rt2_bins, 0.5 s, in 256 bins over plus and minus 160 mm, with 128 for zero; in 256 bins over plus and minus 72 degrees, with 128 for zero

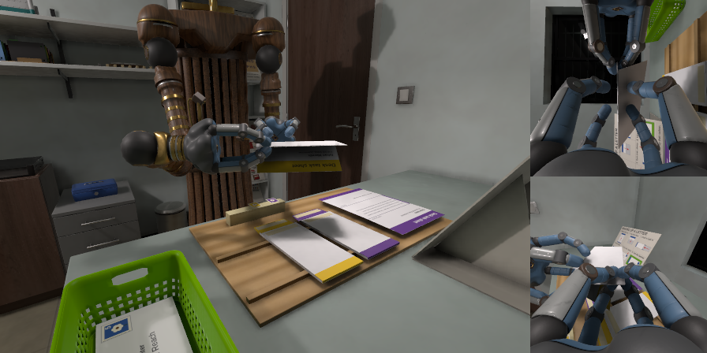R 762 -59 242, 33 94 -1, 70 -25 -67, 3, tips 0 -12 177, 10 -1 175, 1 11 177, -10 0 176. L 694 8 238, 94 -33 0, -23 -67 -70, 49, tips 0 35 179, 35 0 179, 0 -35 179, -34 0 178. Base. Camera 1309 -275 330, -90 35 -26, 37 93 -2

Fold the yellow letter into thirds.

0 128 128 128 128 128 128 255 128 128 128 128 128 128 128 128 128 129 127 128 129 127 129 128 128 128 191 128 127 128 127 128 128 128 129 128 127 128 129 128 128 128
